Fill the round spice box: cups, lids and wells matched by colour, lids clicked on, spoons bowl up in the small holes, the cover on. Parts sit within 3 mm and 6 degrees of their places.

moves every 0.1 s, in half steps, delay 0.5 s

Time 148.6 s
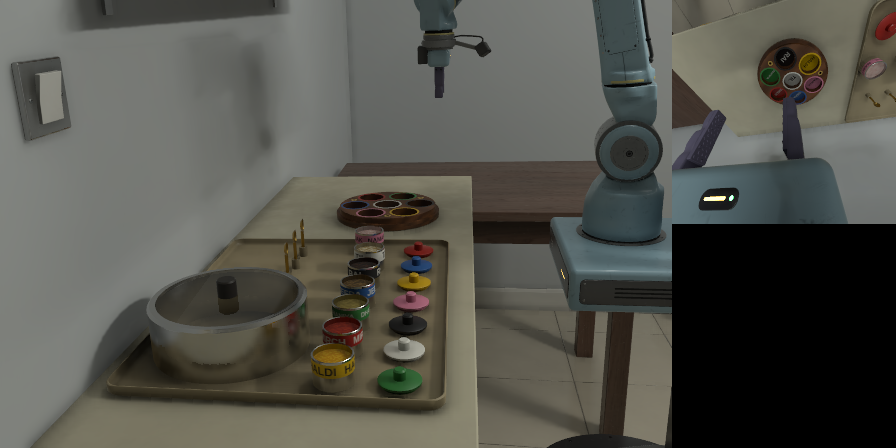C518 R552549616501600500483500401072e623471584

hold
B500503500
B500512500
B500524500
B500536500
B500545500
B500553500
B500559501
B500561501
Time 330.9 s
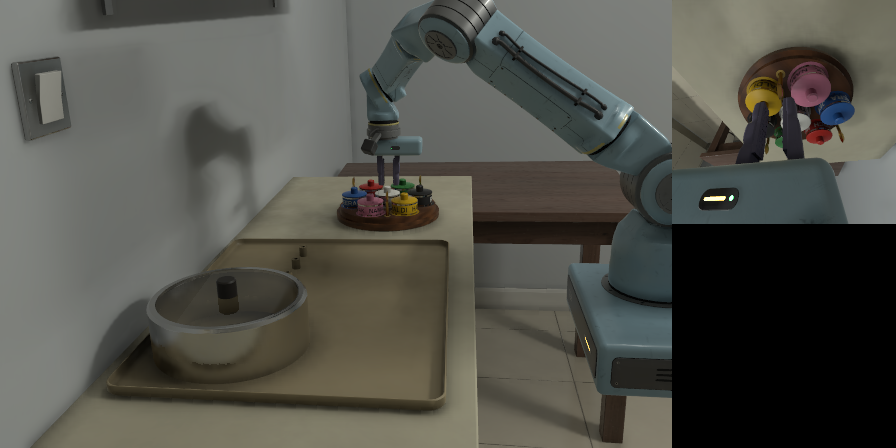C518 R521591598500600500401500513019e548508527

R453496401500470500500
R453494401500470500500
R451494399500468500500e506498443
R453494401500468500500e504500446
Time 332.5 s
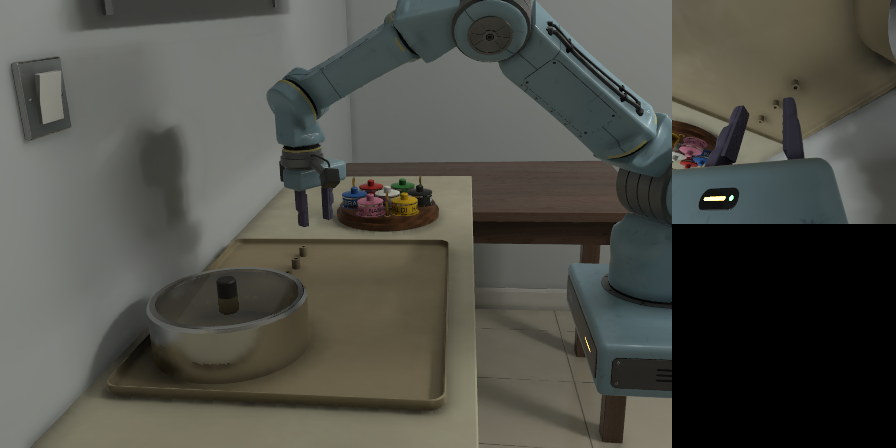C518 R483586519500600500429500430042e552506486

R453496403498468500500
R453498409498468502500
R460502423500470502500
R472504440500476500500
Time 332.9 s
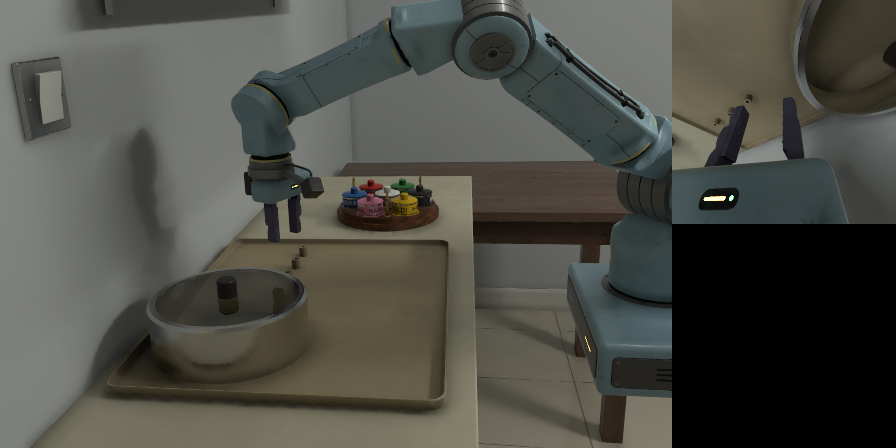C518 R473585497500600500447500415042e549511480

R479508461498482500500
R489506481498490500500
R497504492
R500502498
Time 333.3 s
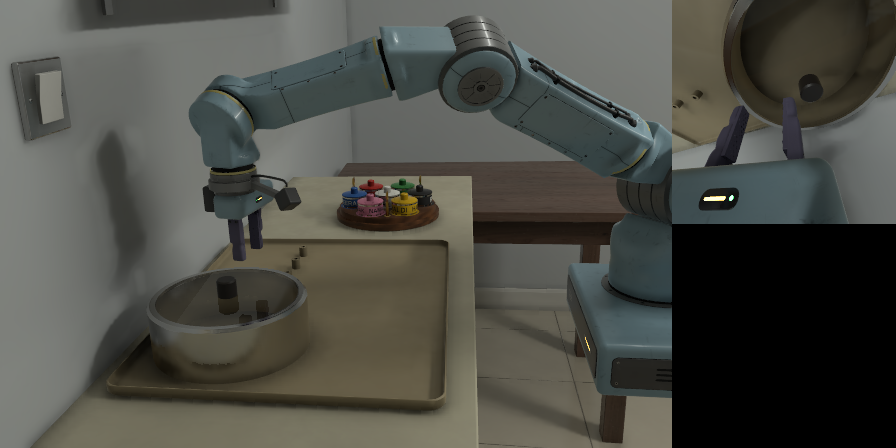C518 R462585476500600500469500405042e544522477

hold
hold
R500510502
R502522504
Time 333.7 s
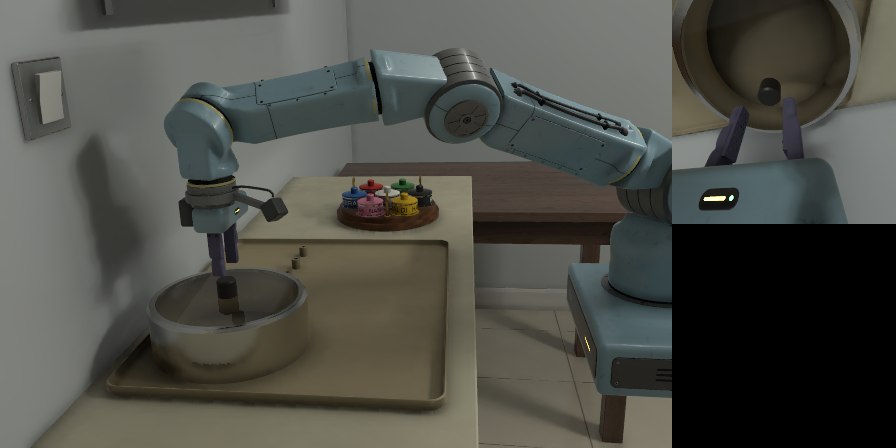C518 R458586467500600500483500402042e539530476

R502530504e503504488
R500532502
R500530502
R500524504
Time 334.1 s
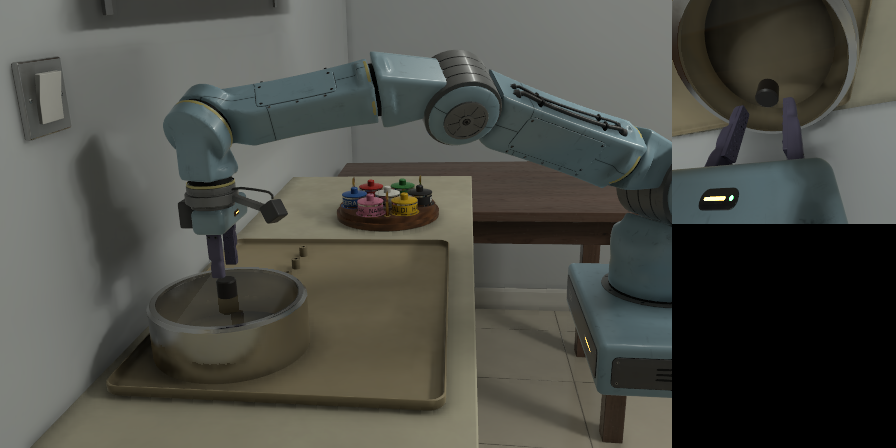C518 R458586466500600500483500402042e539531476

R500512502
R500504500
hold
hold
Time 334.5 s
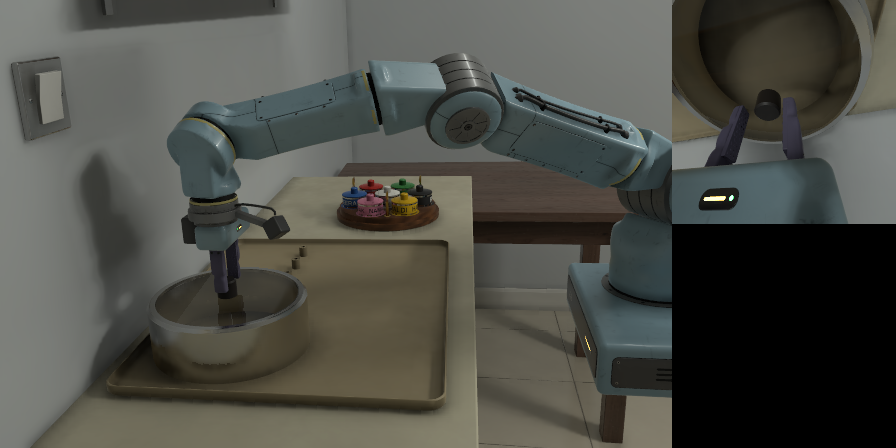C518 R458593467500600500483500402042e539532474

R500500500500498500460
R500500500500498500460
R500500500500500500460
hold
hold
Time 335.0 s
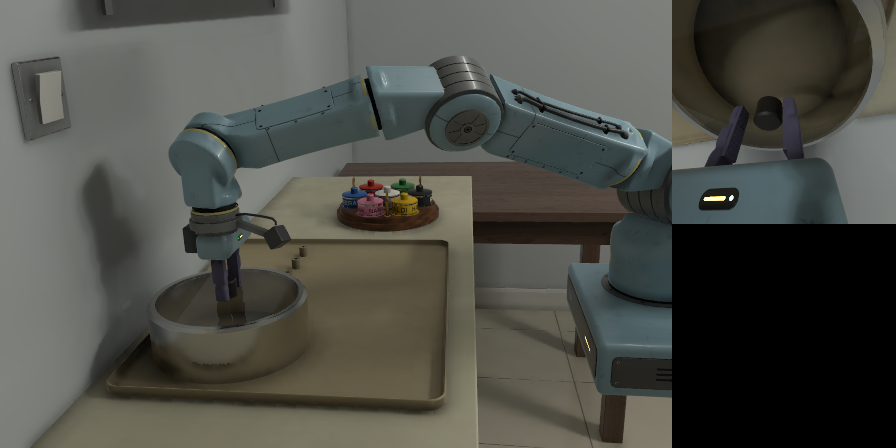C518 R458595467500600500483500402042e539532474

hold
R500492500
R500480500
R507462514
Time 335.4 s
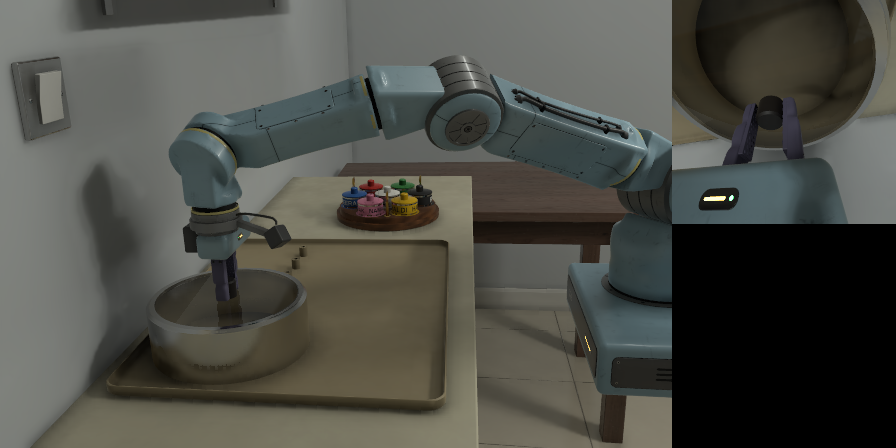C518 R458595467500600500483500401028e539532474

R517448535
R528448562
R536460586
R543474597
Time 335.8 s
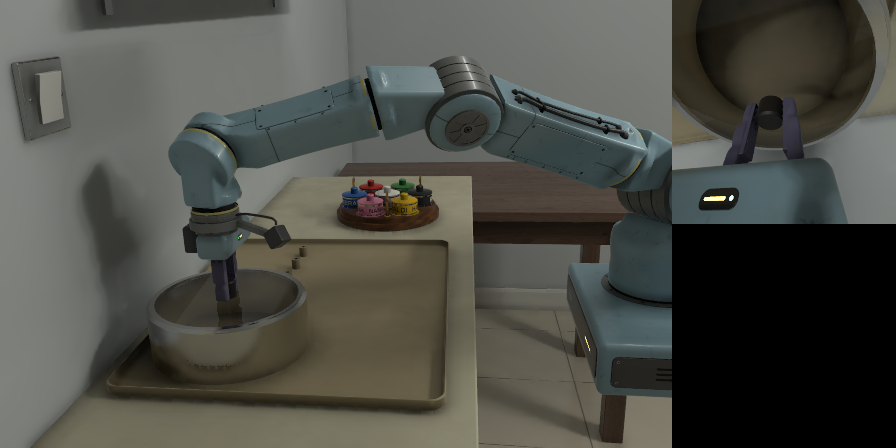C518 R458595467500600500483500401027e539532474

R545480603
R545484601e530448532
R543484601e526456532
R545484601502500500500
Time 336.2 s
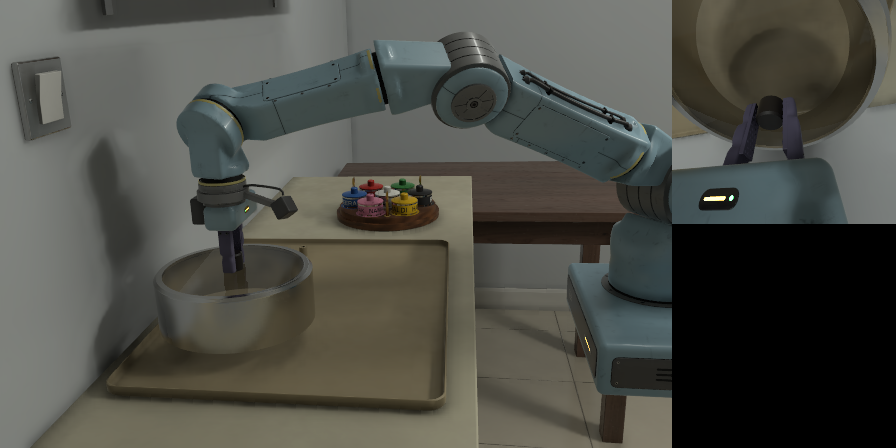C518 R462586474500600499483499401027e543523477

R546484605
R545484601
R543484599
R545484601
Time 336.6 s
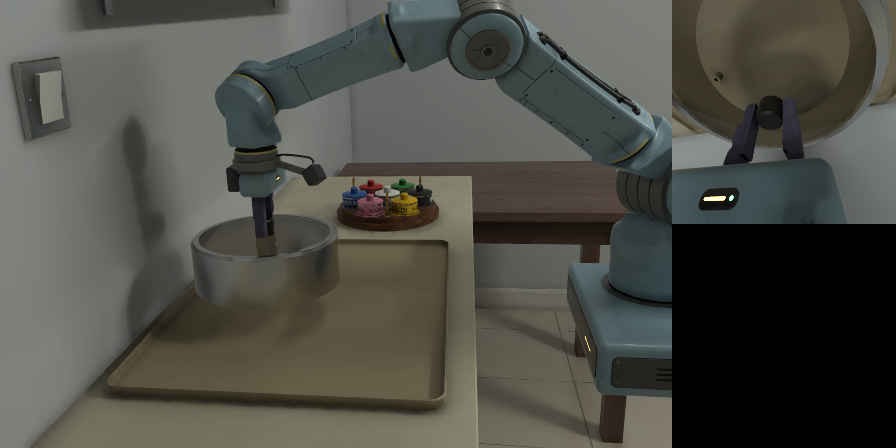C518 R471581496500600499483499401027e549510484

R545484603
R543484601500500502500e515482543
R543484601
R543484601
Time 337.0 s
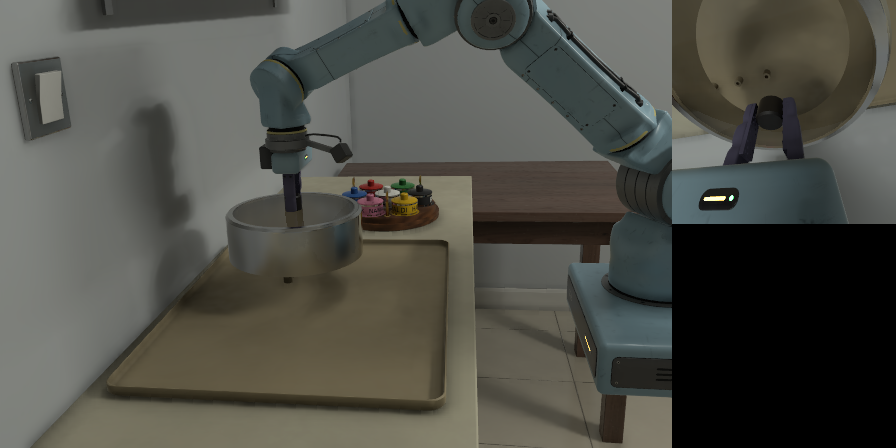C518 R481578519500600500483500401027e554501494

R545486603
R545484603
R545484603
R545484603
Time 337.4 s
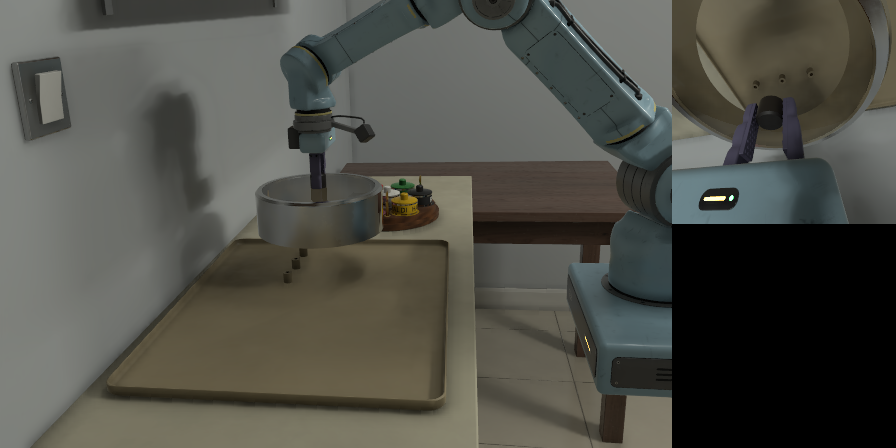C518 R490575541500600500483500401027e558496504

R543484599
R543484601502502500500e504508550
R545484603
R543486601
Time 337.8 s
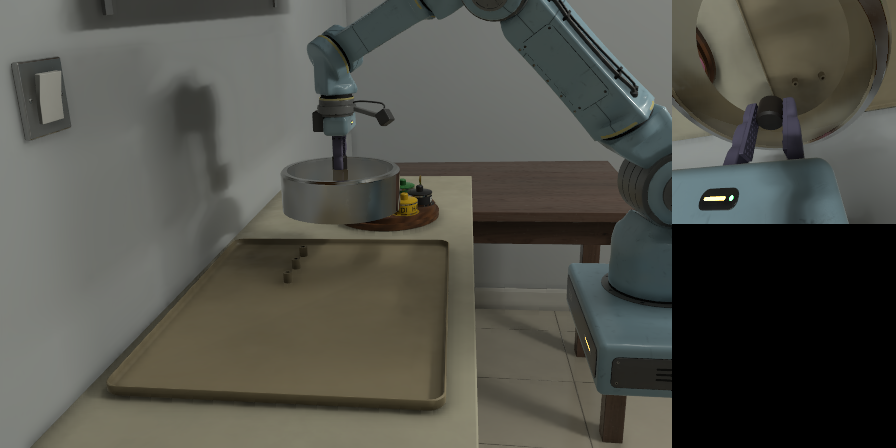C518 R500572563500600499483499401027e561493515

R545488601
R543496597
R538506586
R529514564
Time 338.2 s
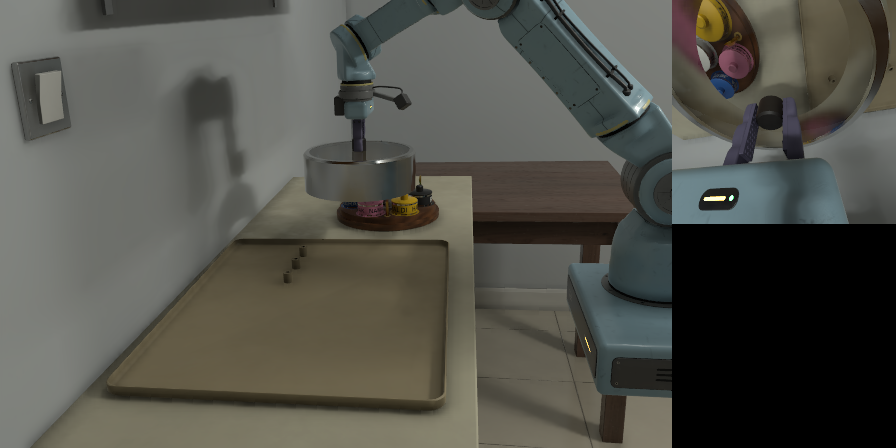C518 R510569585500600500483500401027e563494527

R517522541
R507520520
R503512508
hold
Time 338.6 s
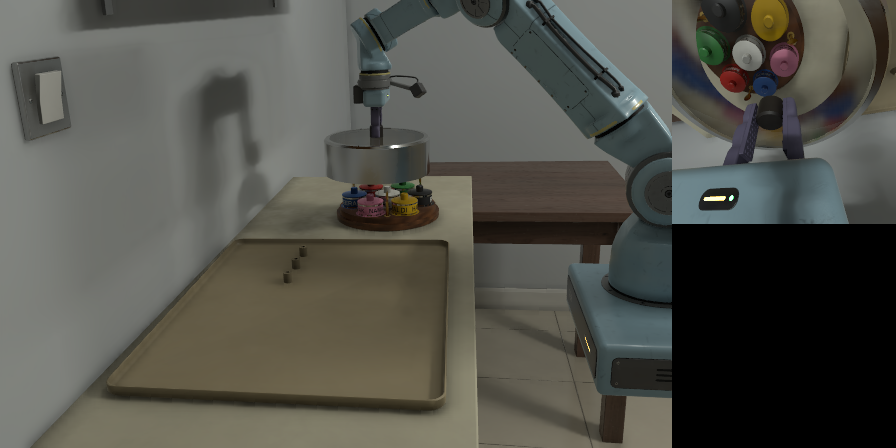C518 R519567607500600500483500402027e564497541

R500500498
hold
R500498500
hold
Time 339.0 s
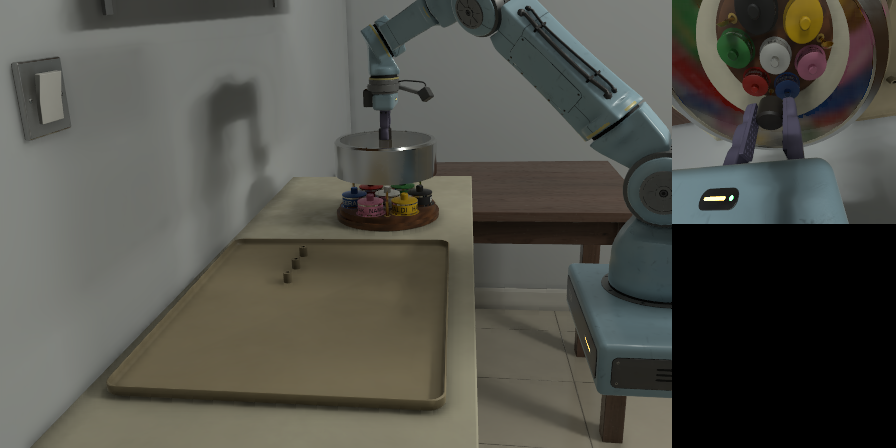C518 R523571617500600500483500402027e564501548

hold
hold
R502512500
R502530500
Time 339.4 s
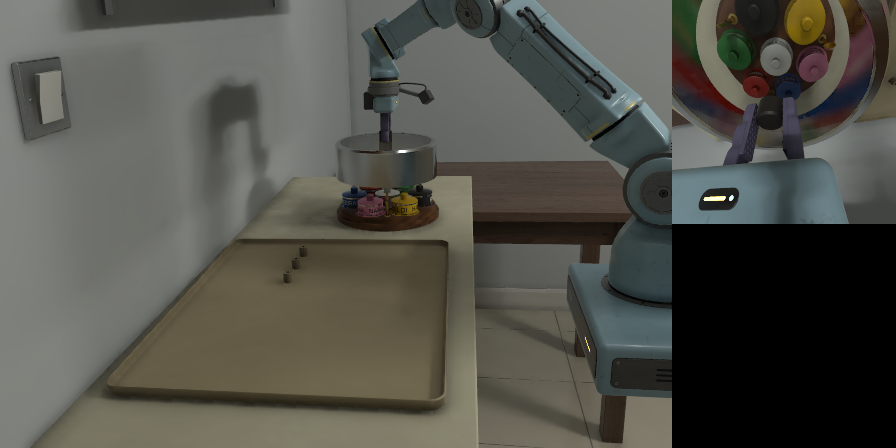C518 R523572617500600500483500402027e563501548

R502550500e484514501
R502560500e480520503
R502556500
R502544502
R500530502
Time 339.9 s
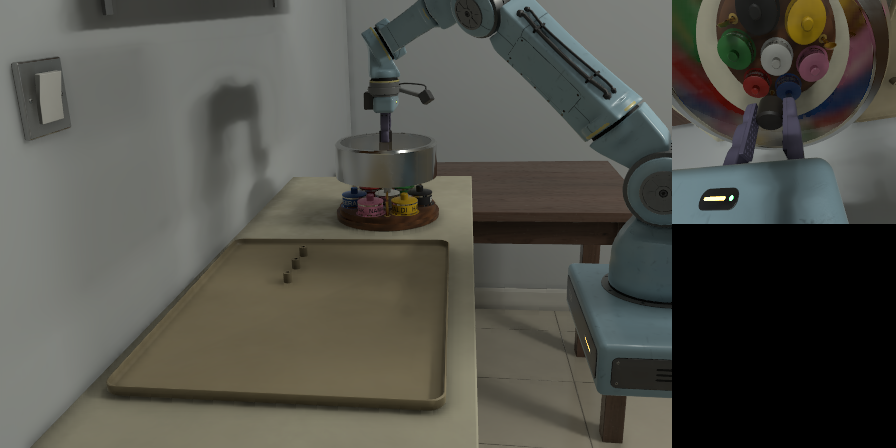C518 R524573617500600500483500402027e563501549

R500522500
R500520498
R500524498
R498530498
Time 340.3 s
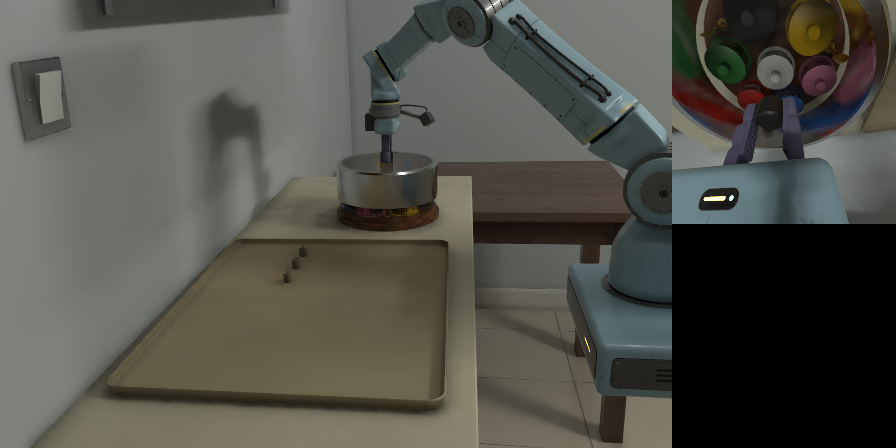C518 R524585617500600500483500401027e560505549

R498536496
R502530500
R502532502
R502534502
